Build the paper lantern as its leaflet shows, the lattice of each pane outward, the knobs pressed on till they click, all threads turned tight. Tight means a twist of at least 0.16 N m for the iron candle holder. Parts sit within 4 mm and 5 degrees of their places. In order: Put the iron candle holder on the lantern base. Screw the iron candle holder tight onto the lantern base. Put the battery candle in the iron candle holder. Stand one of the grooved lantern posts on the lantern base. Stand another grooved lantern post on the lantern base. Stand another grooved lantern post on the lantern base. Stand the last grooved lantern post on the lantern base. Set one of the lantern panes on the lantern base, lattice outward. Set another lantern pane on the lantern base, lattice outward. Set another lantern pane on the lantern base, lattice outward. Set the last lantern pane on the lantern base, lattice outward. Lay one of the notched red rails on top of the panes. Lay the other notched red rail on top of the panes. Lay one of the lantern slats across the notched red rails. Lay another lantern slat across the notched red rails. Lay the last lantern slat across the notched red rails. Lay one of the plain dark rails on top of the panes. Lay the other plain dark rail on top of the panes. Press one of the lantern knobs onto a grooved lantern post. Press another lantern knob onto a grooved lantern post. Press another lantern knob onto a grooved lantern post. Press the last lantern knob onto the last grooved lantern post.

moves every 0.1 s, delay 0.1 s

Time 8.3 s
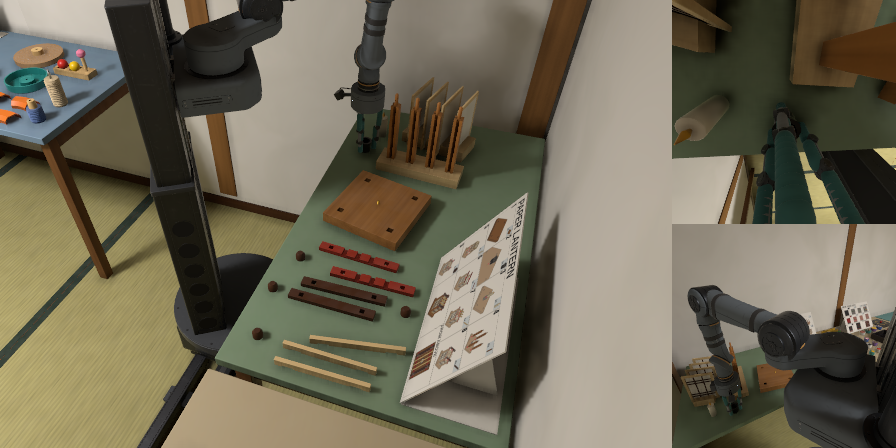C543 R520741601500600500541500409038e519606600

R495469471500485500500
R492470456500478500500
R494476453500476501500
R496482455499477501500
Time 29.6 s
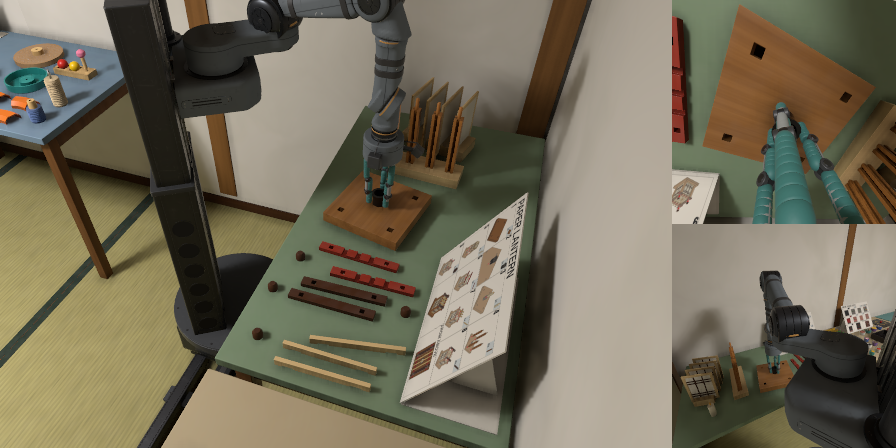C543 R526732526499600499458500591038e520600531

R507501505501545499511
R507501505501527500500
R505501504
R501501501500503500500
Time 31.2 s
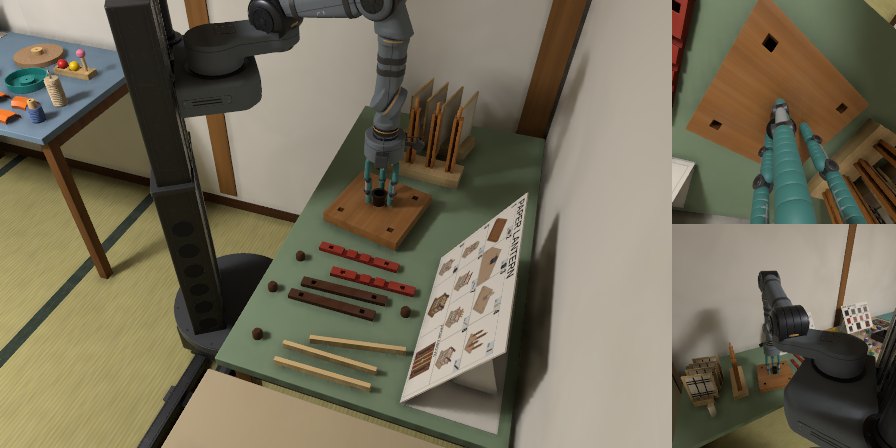C543 R527732528499600499411499546050e521600532

R501500500499442500500
R501500500500442500500
R501500501500442500500
R500500501499442500500
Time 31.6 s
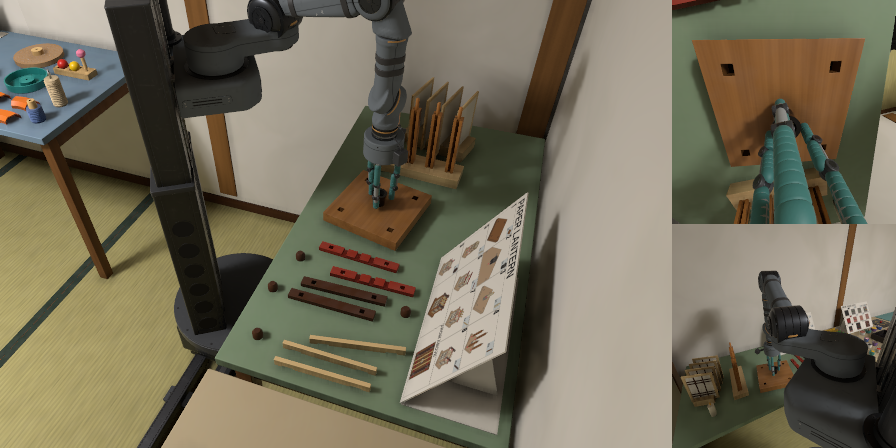C543 R527732527500600499408499462049e520600533

R500500500499443500500
R499500500499443501500
R499501499499443501500e503500498
R499501499500443501500
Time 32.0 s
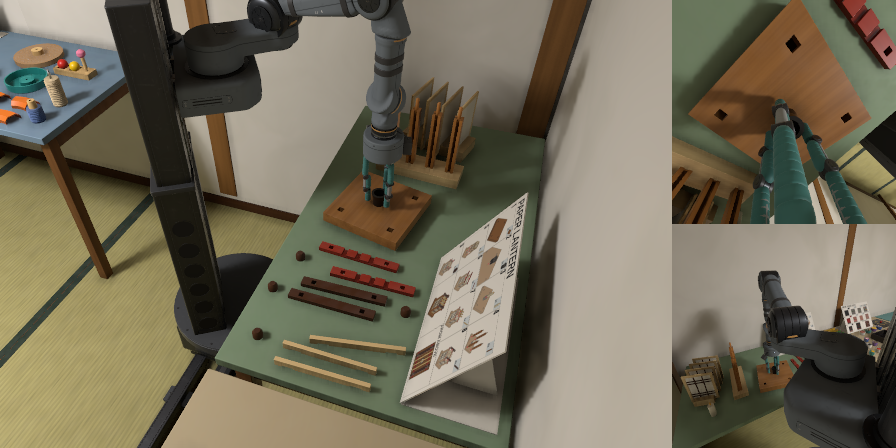C543 R527732528501600498469498405049e521600532

R500500500500442500500
R499500500500442500500
R500500499500443500500
R500500500500443501500
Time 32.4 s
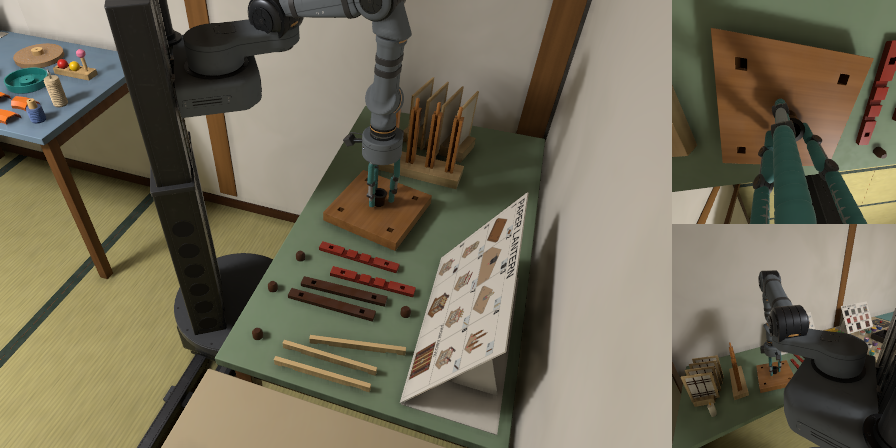C543 R527733528502600499552498415049e521599531

R499500500499443501500
R500500500499443500500e506500494
R500500500500443500500
R500500498500443501500
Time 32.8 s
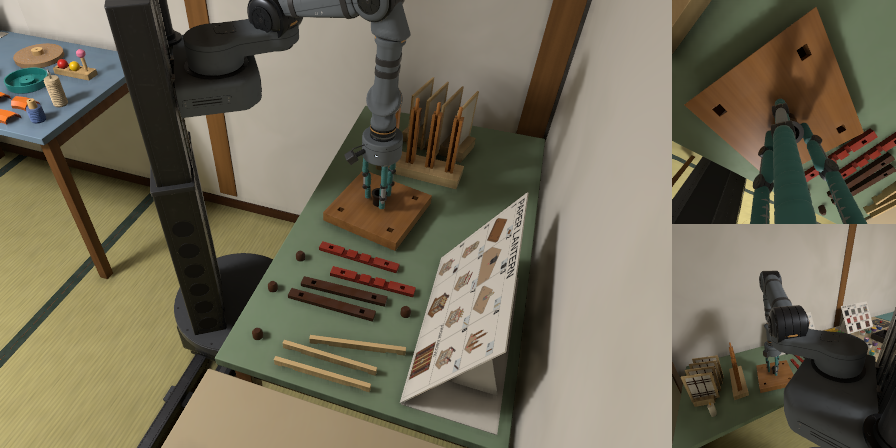C543 R527732528502600500599498483049e522599529

R500500500500448500500
R499499502499457500486
R500500500499475500500
hold
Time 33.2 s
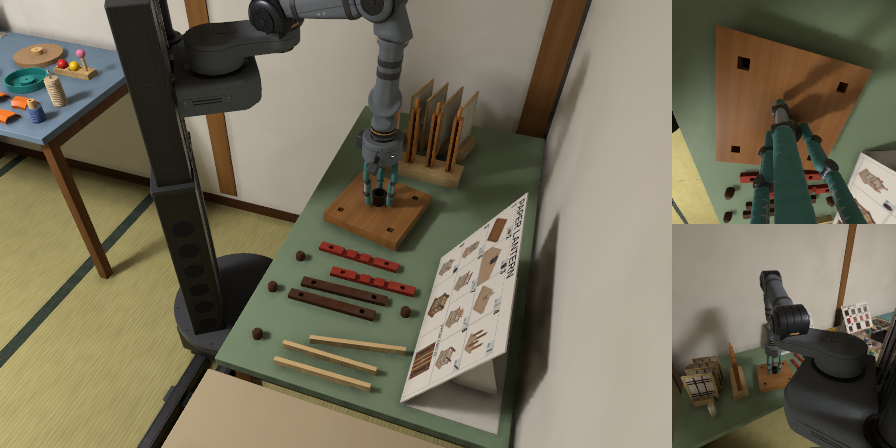C543 R527733528501600501585498552048e520600530

R500500499500499501500
hold
hold
hold
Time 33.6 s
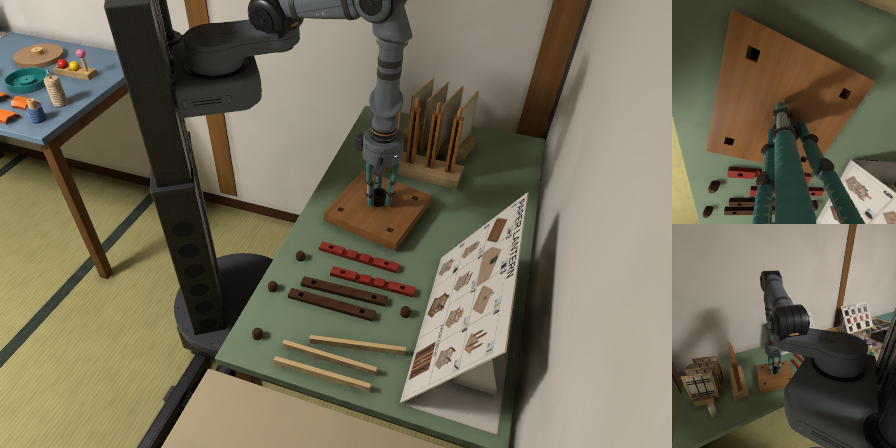C543 R527733527500600501584499555038e521600530

hold
R501500504500518499495
R502501504500536499500
R502501504500548500500
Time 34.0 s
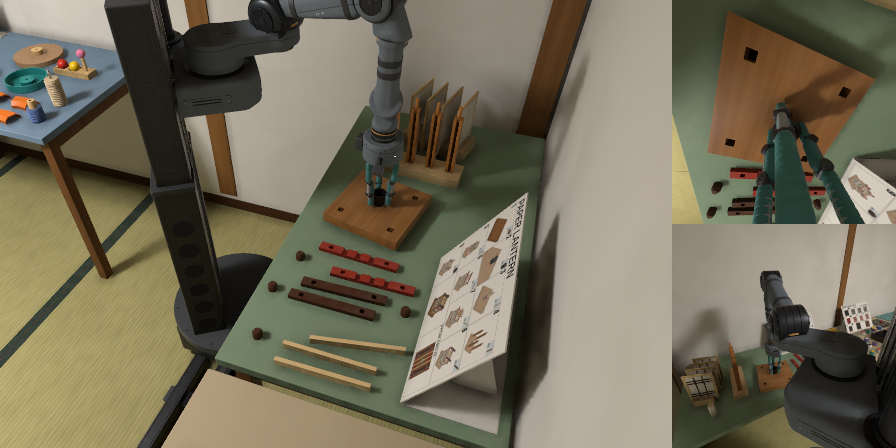C543 R527733527501600501592498539038e520600530

R502501504501554500500
R502501504501558500500
R502501504500559500500
R502501505500559500500
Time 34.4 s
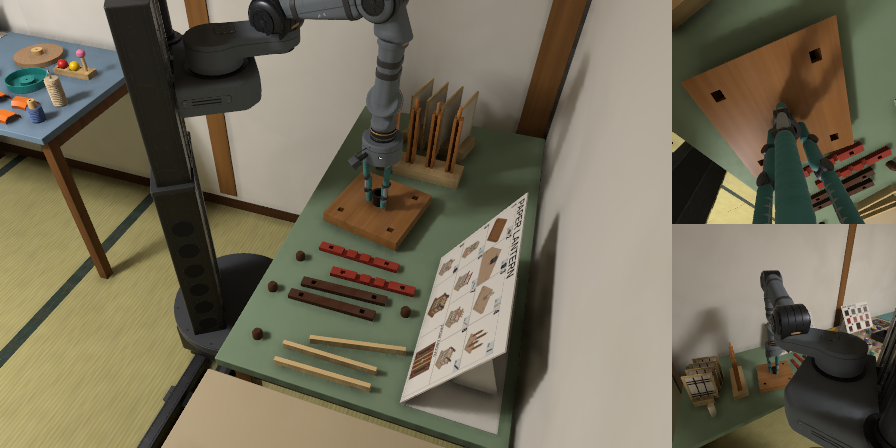C543 R527733527502600500592499462038e522599529

R502501505500559500500
R502501505500558499500
R502501505500559499500
R502501505501559500500
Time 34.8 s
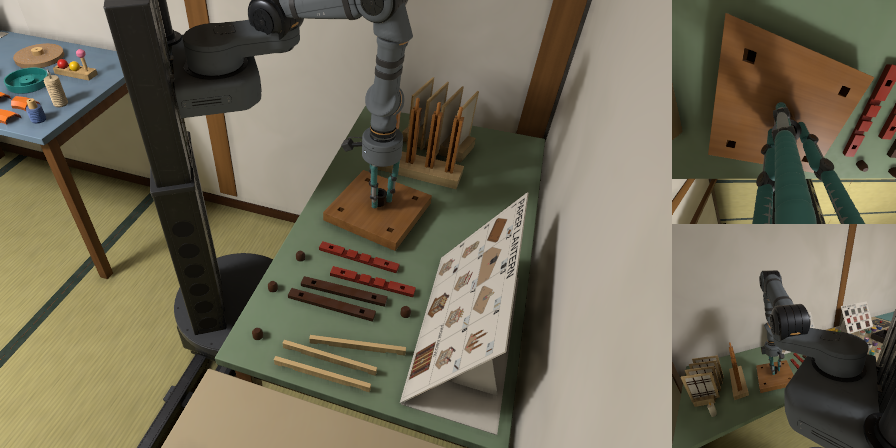C543 R527733527502600498531498405038e521600531

R502501506501559500500
R503501506501559500500
R503501506501559500500
R504501506501559499500
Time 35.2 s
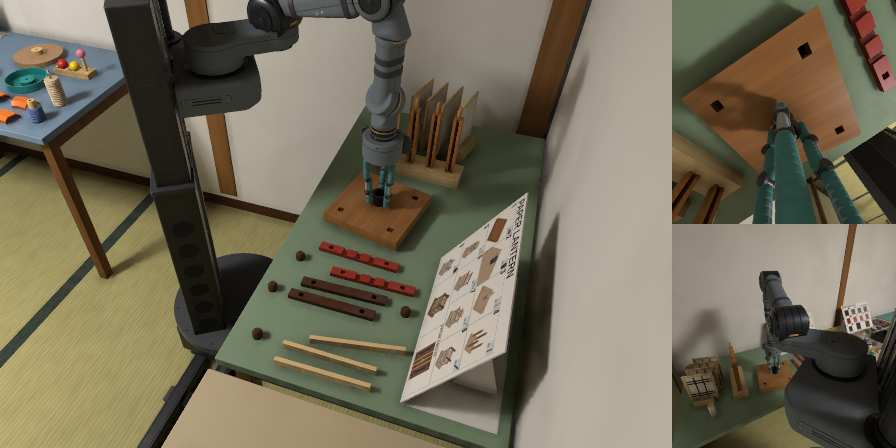C543 R527733526500600498448498415038e520600532

R504501507501559499500
R504501507501559500500
R504501507501558500500
R505501507501559500500
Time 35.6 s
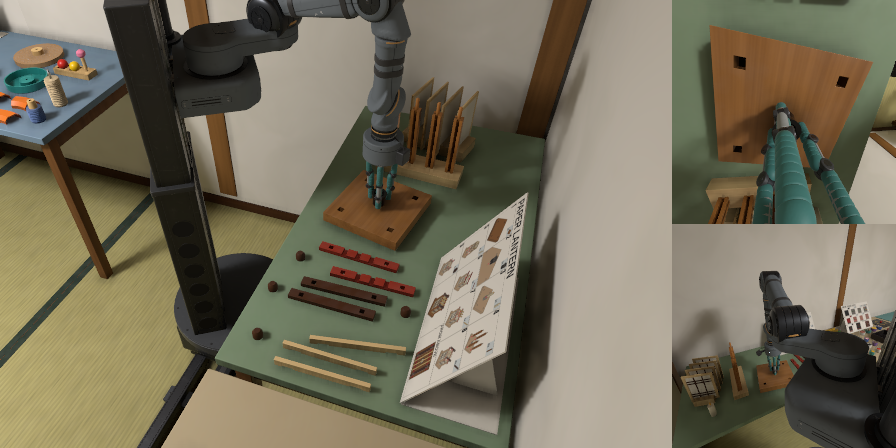C543 R526733526499600498401499484038e521600532

R505501507501559500500
R505501506501559499500
R506501506501559499500
R506501506501560499500
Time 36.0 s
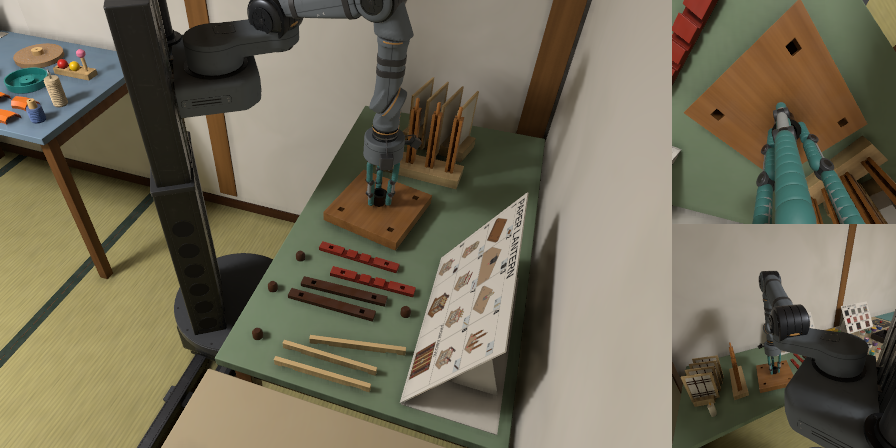C543 R526733526498600499424499565038e521600531

R506501505502558499500
R507501505501553499500
R507501505501545499510
R507501505501527499500
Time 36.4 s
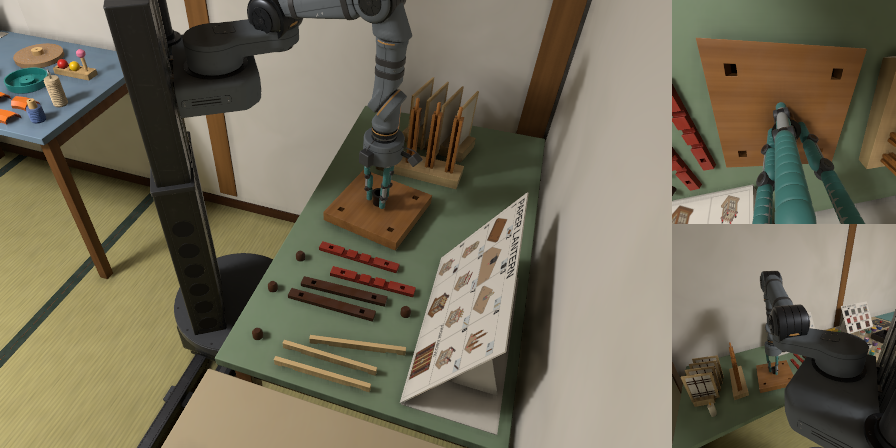C543 R526733527498600501493499600039e521600531

R504501503500510500500
hold
hold
hold
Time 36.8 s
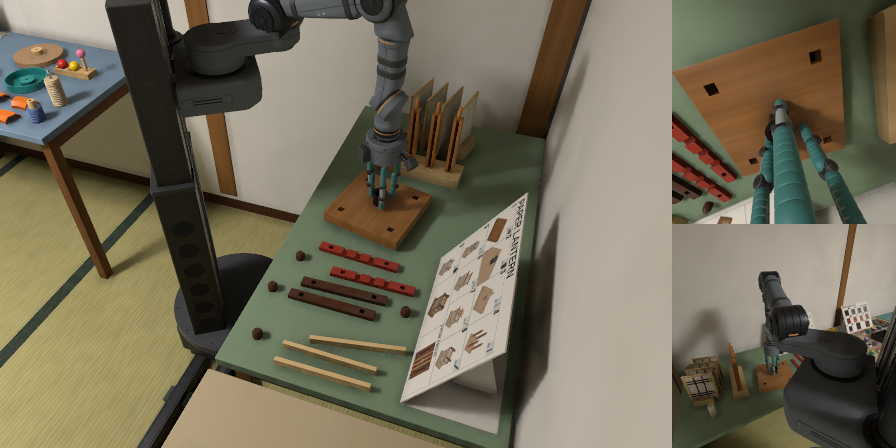C543 R527733528499600501509499600048e521600531

hold
R500500500500484500500
R500499500500465500500
R499499501499452500500
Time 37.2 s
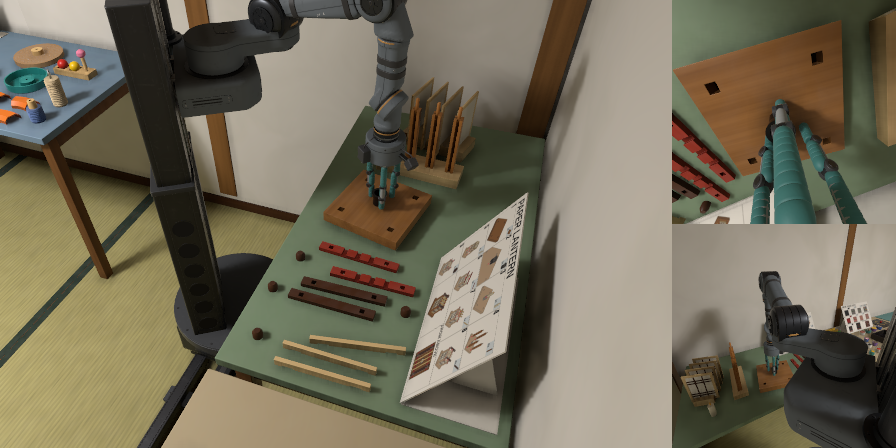C543 R527733528499600501493499600048e521600531

R499500500499446500500
R499500500499443500500
R500500499499442500500
R501500499499442500500
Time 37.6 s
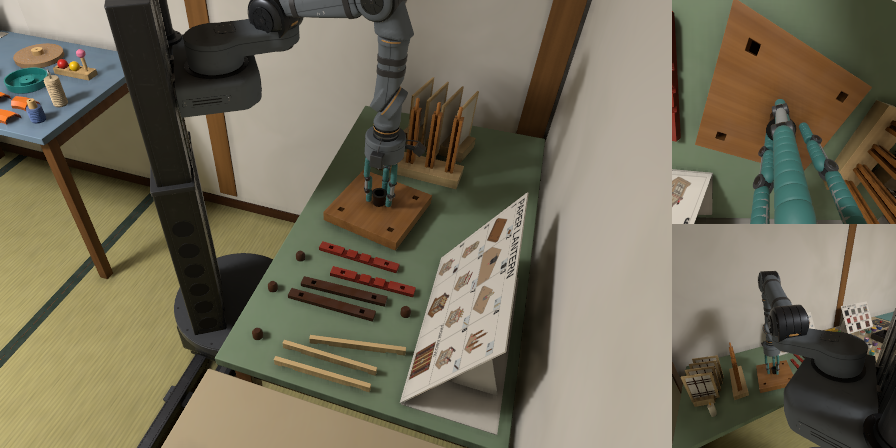C543 R527733528498600500423499563049e521600532

R502500499499442500500
R502500500499442500500
R501500500500442500500
R500500501500443500500
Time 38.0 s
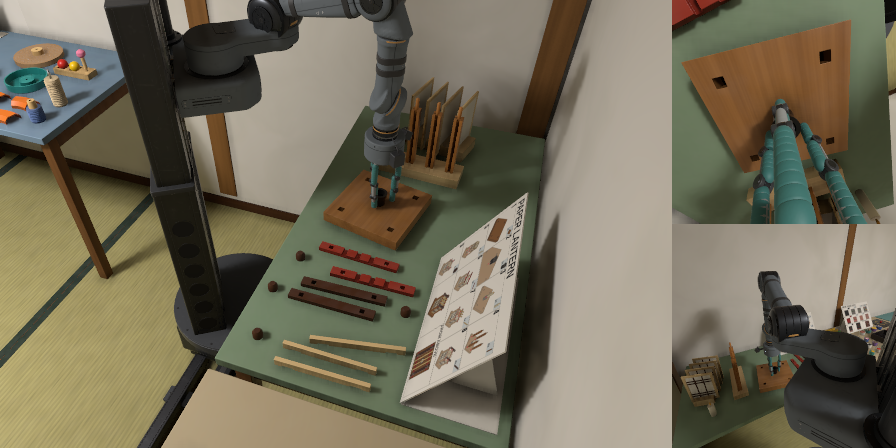C543 R527733528499600498402499482049e521600533

R500500501499443500500
R500500500499442500500
R499500500499443501500
R499500499499443501500
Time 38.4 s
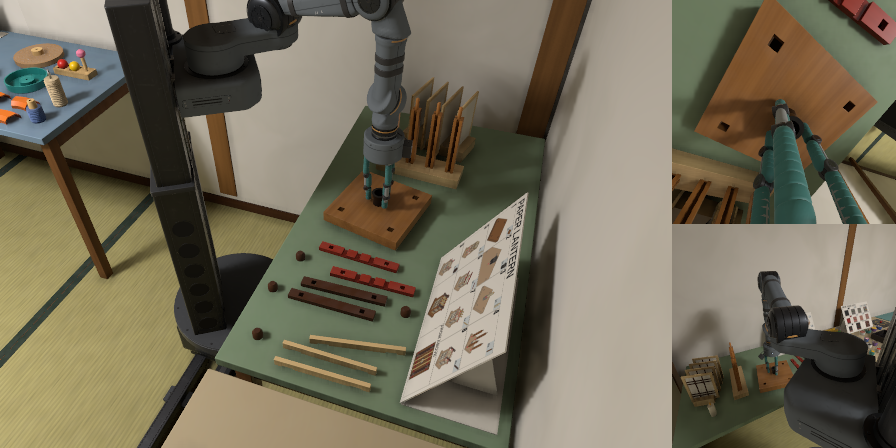C543 R528733528501600498450499413048e520600533

R499501499500442501500
R499500499500443501500
R499500500500443500500
R500500500500442500500
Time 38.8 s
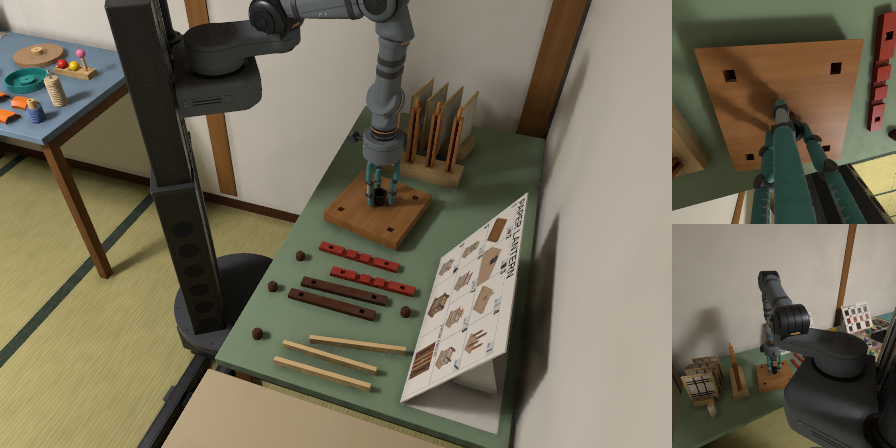C543 R527733528502600499534498406048e523599530

R500500500500442500500e496501500
R500500500500443501500
R499500500499443501500e498501501
R500500500500442500500
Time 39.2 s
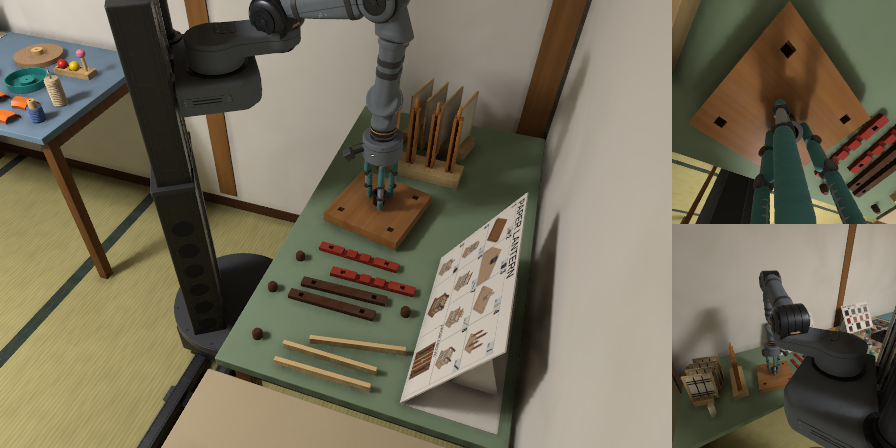C543 R527733528502600500593499465048e522600530

R501500499500443500500
R501500499500449500500
R499500501499457500487
R500500500499474501500
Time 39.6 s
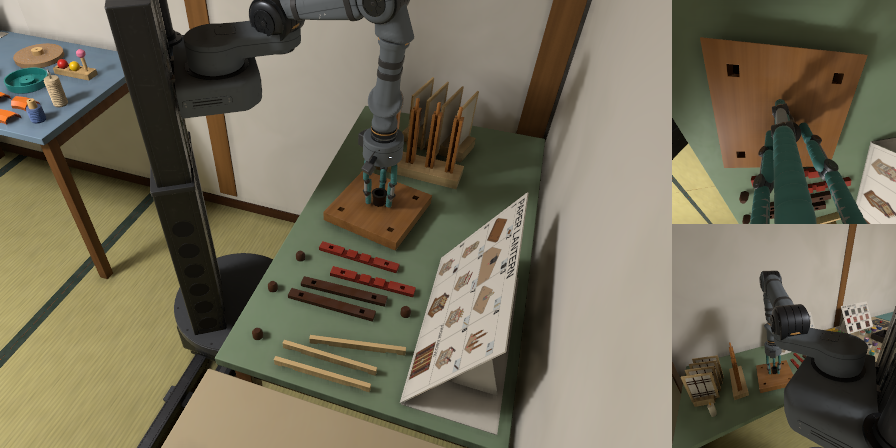C543 R527733528501600502590498543048e521600530

hold
R501500499500499500500
hold
hold
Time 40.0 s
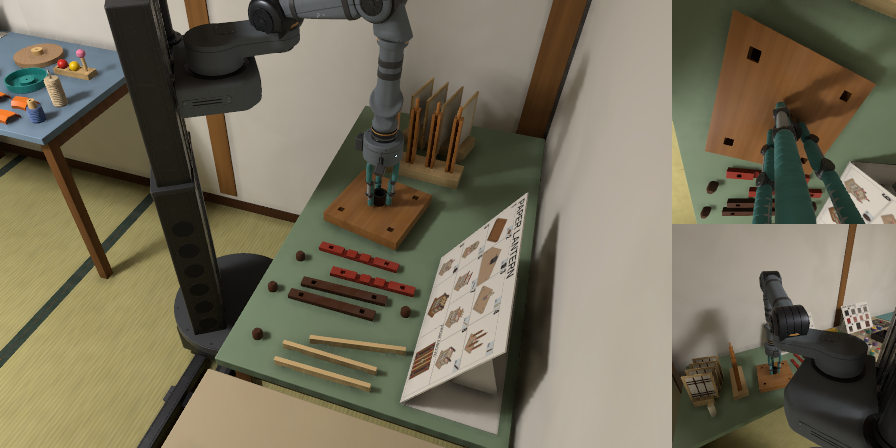C543 R527733527501600501583499556039e521600530

R501500502500501500495
hold
hold
hold
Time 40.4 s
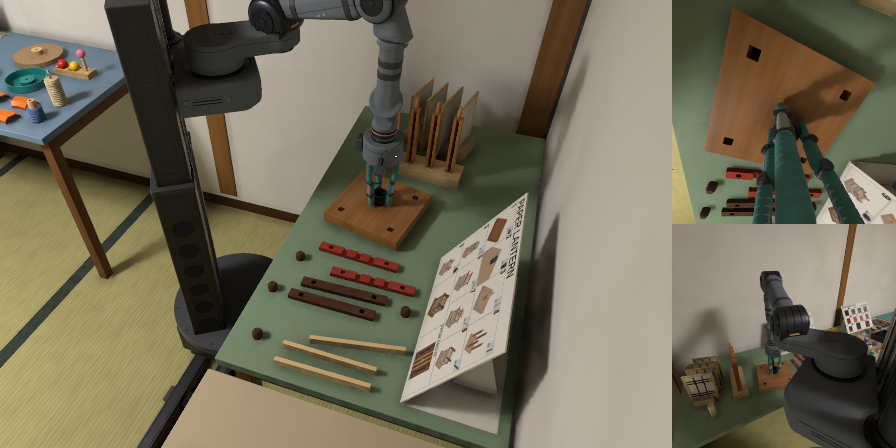C543 R527733527501600501583499556038e521600530

hold
R501500503500517500500
R502500504500534500500
R502500504500546500500
R502500504500552500500
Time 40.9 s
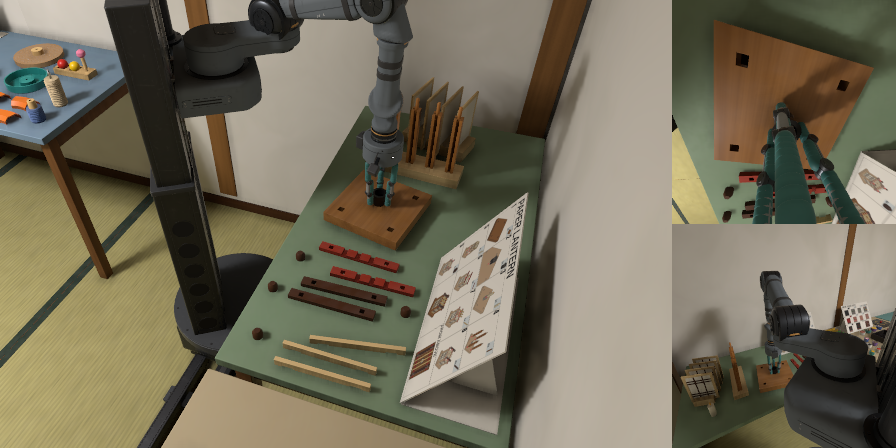C543 R527733527501600501596499527038e521600530

R502500504500555499500
R502501504500556499500
R502500504500556500500
R502500505500556500500
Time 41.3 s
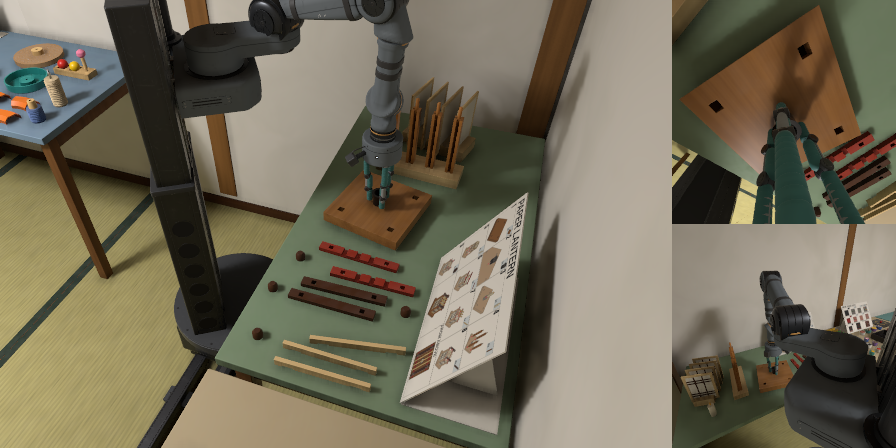C543 R527733527502600500586498449038e522600530

R502500505500557500500e500500505
R502500505501557499500e500500506
R502500505501556499500e497500508
R502500505500556500500e497500509
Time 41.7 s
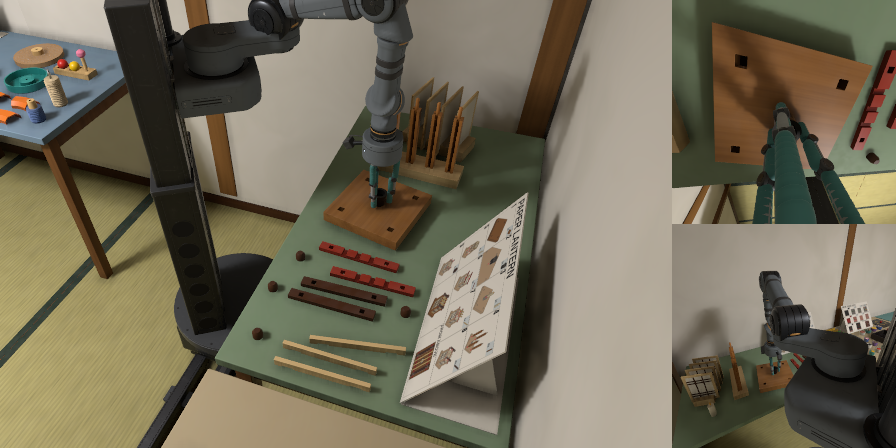C543 R527733527502600499520498402038e521600531

R503501506500557500500
R503501506501557499500
R503501506501556499500
R504501506501555500500
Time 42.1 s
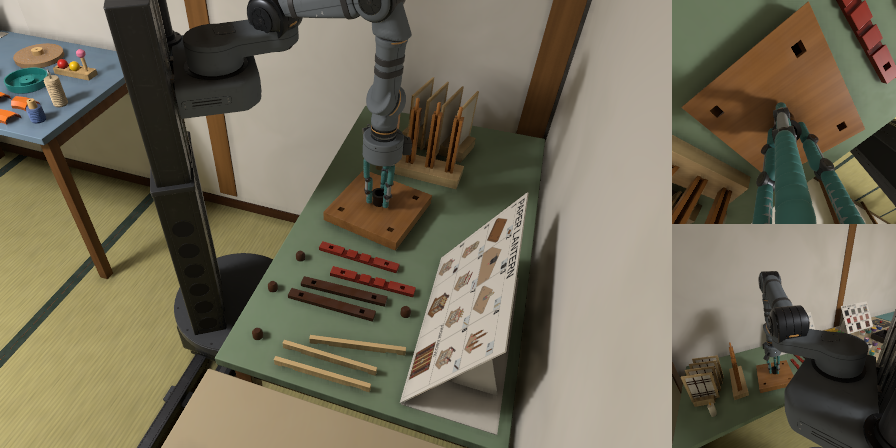C543 R527733527500600498442498419038e520600532

R504501506501550500500
R504501507501544500500
R504500507501537500500
R504500507501530500500
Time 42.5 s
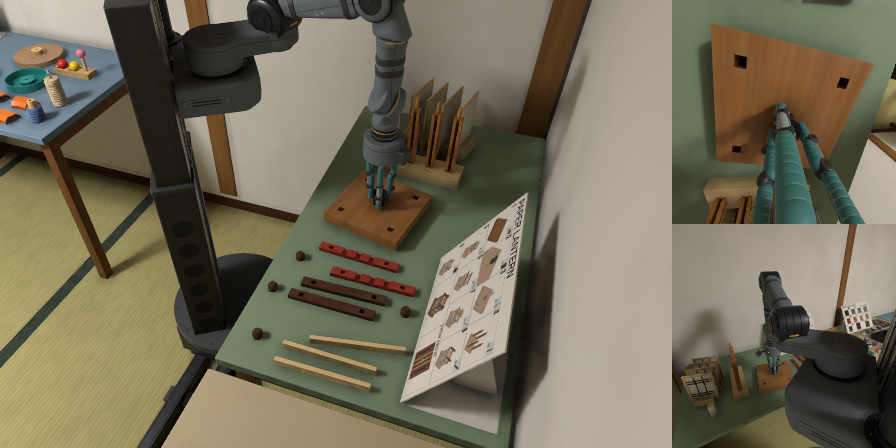C543 R526733527499600498403499475038e521600532

R504501506500527500500
R504501506500526500500
R504500506500526499500
R505500506501526499500
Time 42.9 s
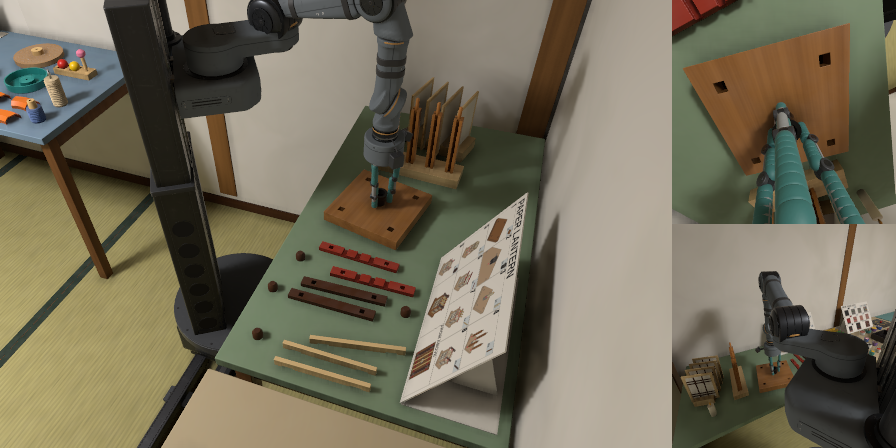C543 R526733527498600499401499514038e521600532

R505500506501527500500
R505501505501527500500
R504501505501527500500
R504501504500526499500
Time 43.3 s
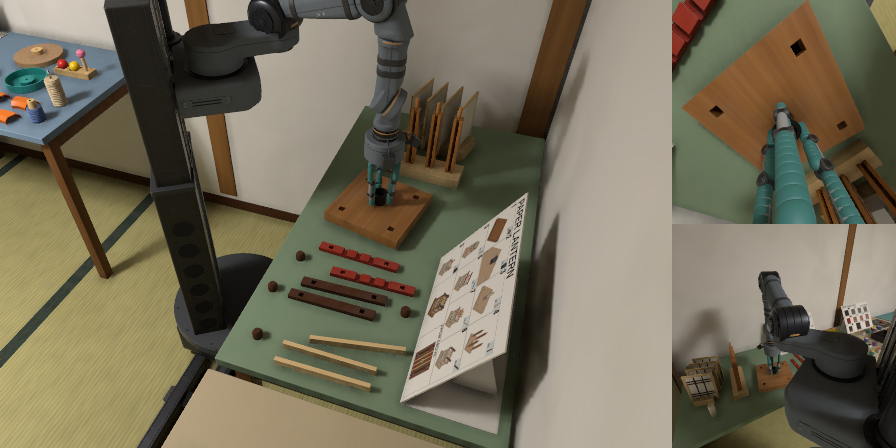C543 R526733527498600499414499550038e521600532

R504501504500526499500
R505501504501527499500
R505501504501527500500
R505500504501527500500
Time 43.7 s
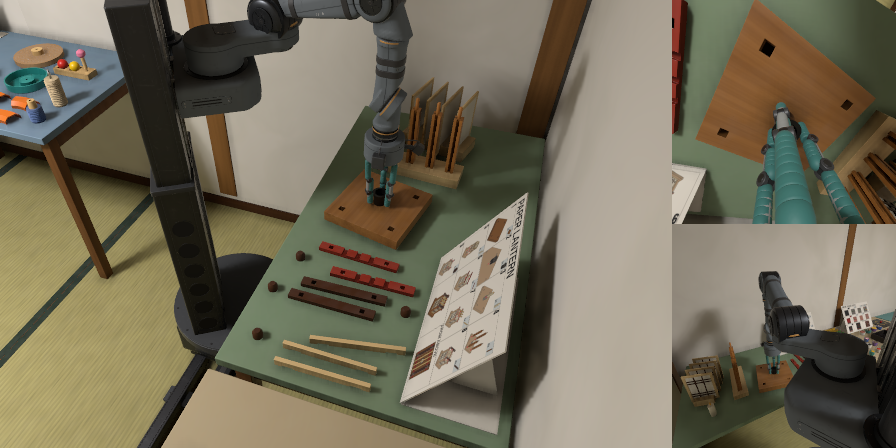C543 R526733527498600500438499579038e521600531

R505500504501527499500
R505500504500527499500
R505500504500526499500
R505500504500526499500
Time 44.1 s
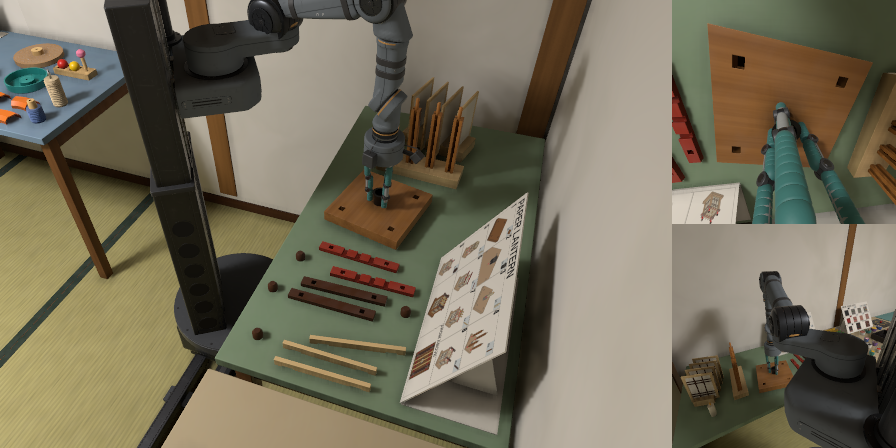C543 R526733527498600500472499596038e521600531

R506500503501527499500
R506500503501527499500
R506500503501527499500
R506500503500527499500
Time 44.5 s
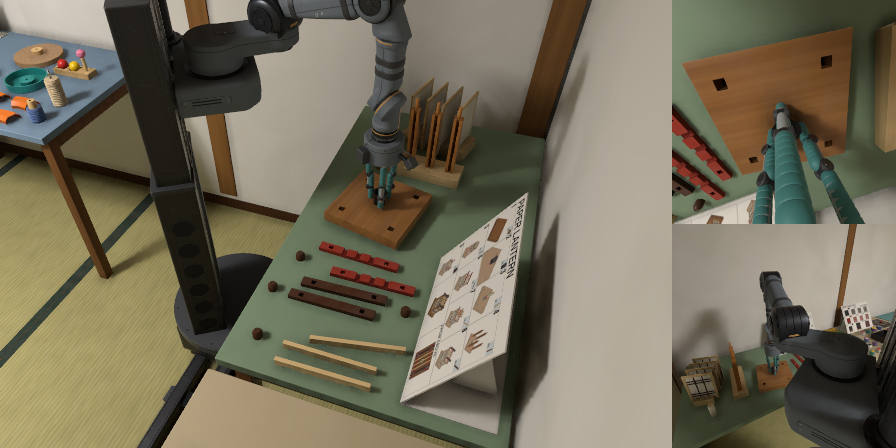C543 R526733527499600501510499600038e520600531

R506500503500527500500
R506500503501525500500
R506500503501516499500
hold
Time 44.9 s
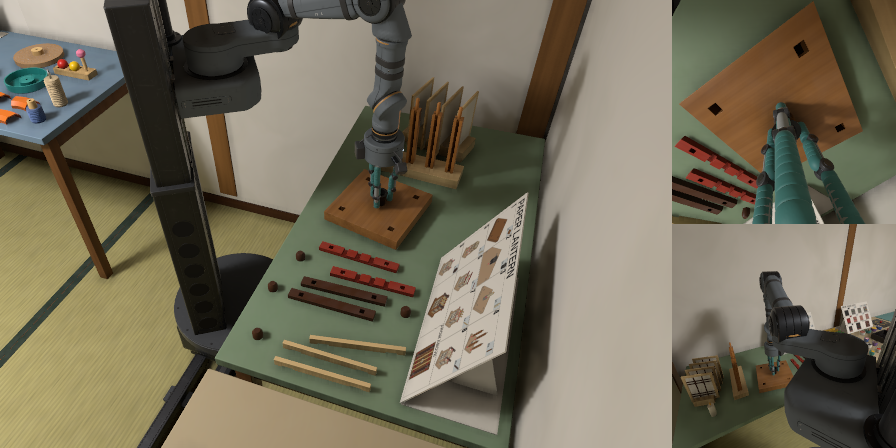C543 R526733528499600501544499590038e520600531

R506500503500502499500
hold
hold
R501501500500500500500
hold
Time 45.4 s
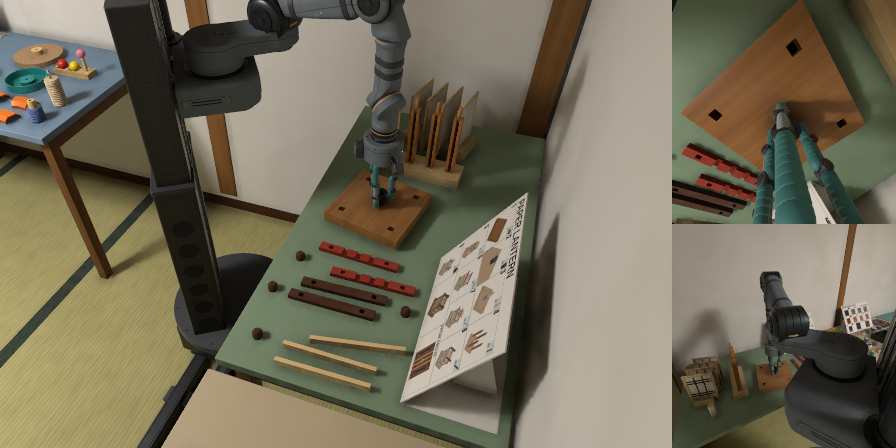C543 R526733528499600501545499589038e520600531

hold
hold
R500500500500500500500
hold
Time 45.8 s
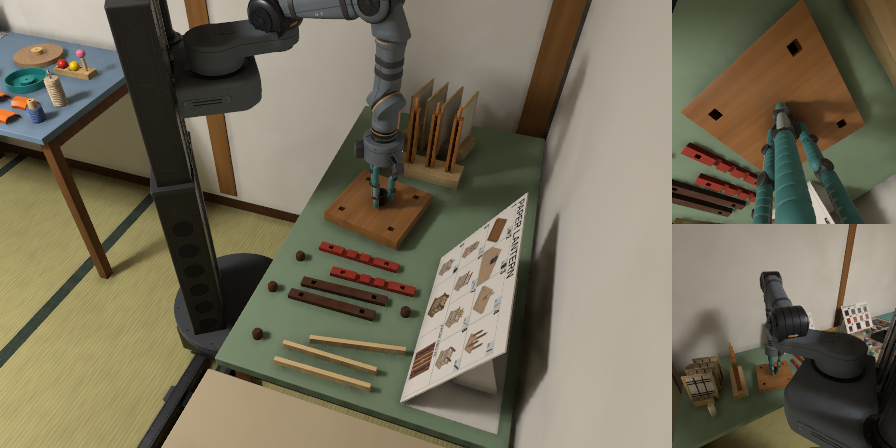C543 R526733528499600501545499589038e520600531

hold
R501500500
R501500500500500500511
hold
hold
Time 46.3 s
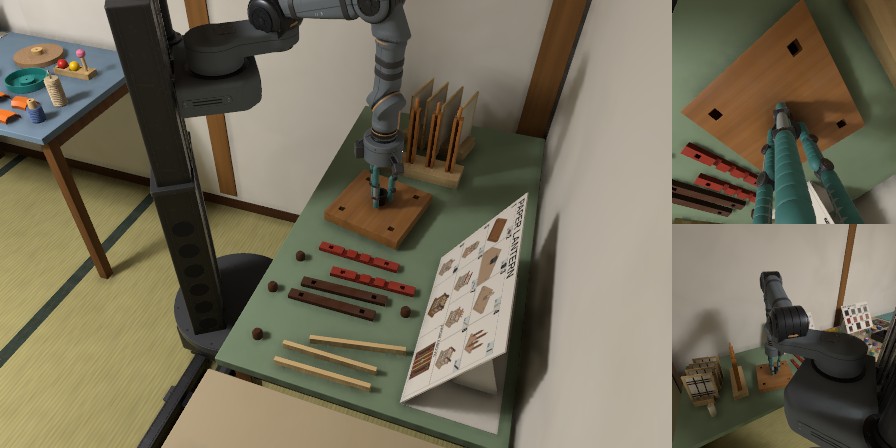C543 R526733528499600501544499590042e520600531

hold
hold
R501500501500491500500
R504500502500474500500
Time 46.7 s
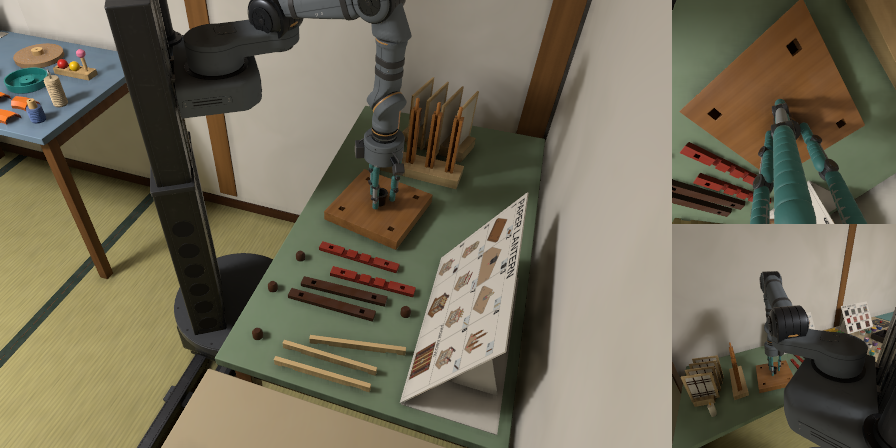C543 R526733528499600501543499590049e520600531

R504500502499458500500
R501500502499447500500
R499499501499442500500
R499499500499441500500
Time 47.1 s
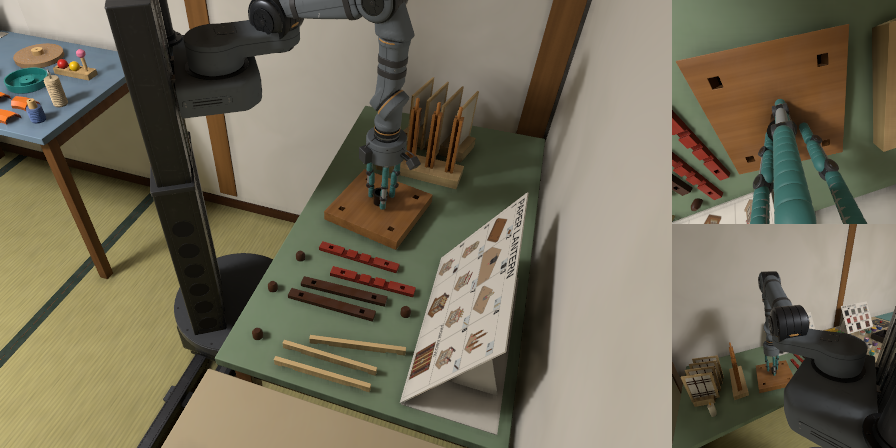C543 R527733528499600501479499598049e521600532

R499500500499441500500
R499501500500441500500
R499500501500441500500
R500500500499441500500
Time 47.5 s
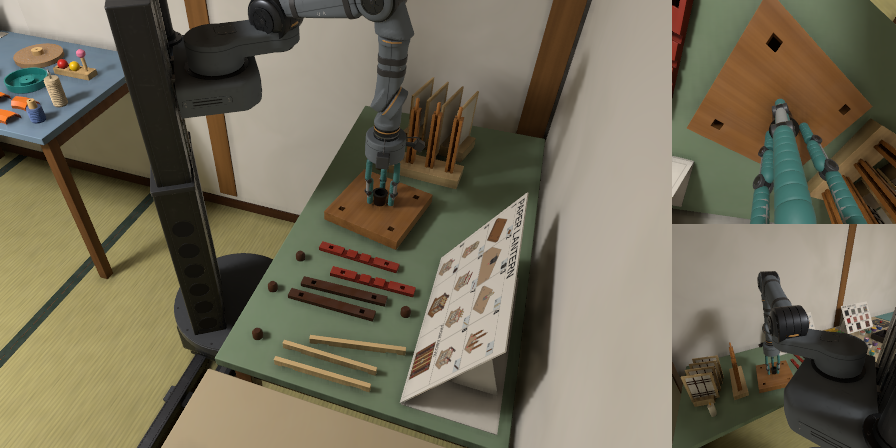C543 R527733528499600500410499545049e521600532

R500500499499441500500
R500500500499441500500
R500500500499441500500
R499500500499441501500
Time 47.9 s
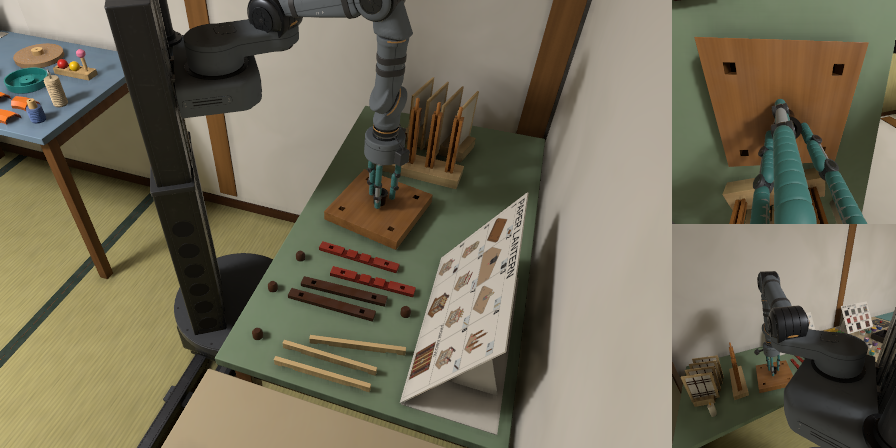C543 R528733528500600498409499458049e520600534

R499500499500445501500
R500500499500451501484
R499500500500467500500
R499500500500486500500
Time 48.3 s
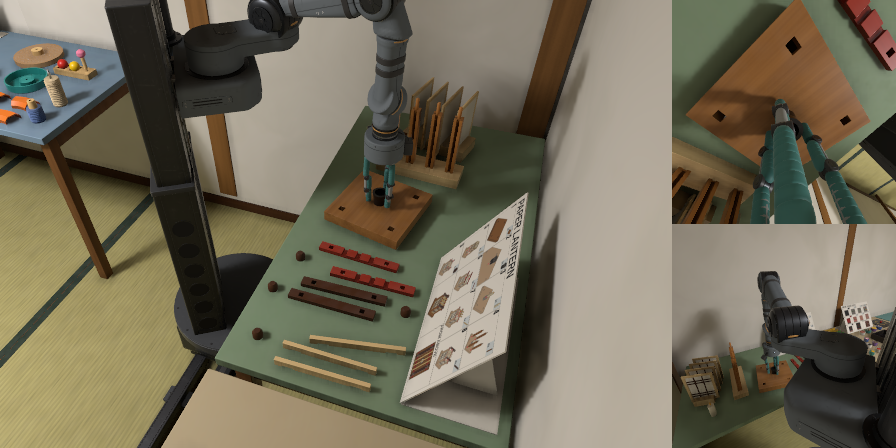C543 R528733528501600498465498406047e520600533

hold
hold
hold
hold
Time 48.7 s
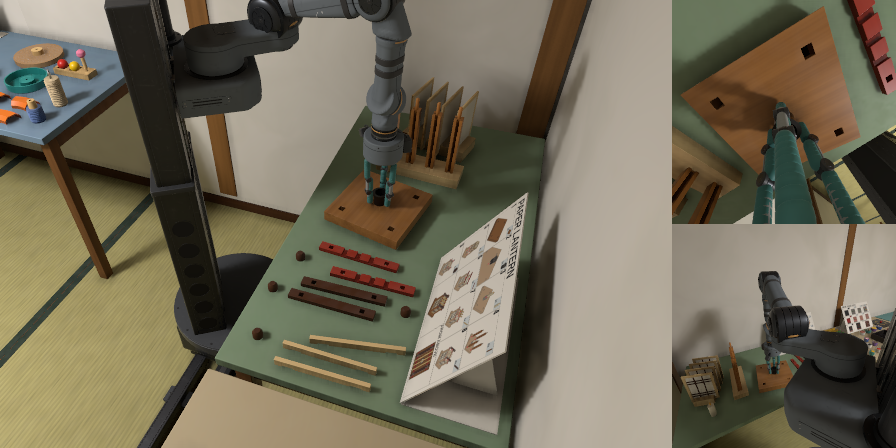C543 R527733527501600498470499405038e520600532

hold
R501500503500500500493
R501500503500500500504
hold
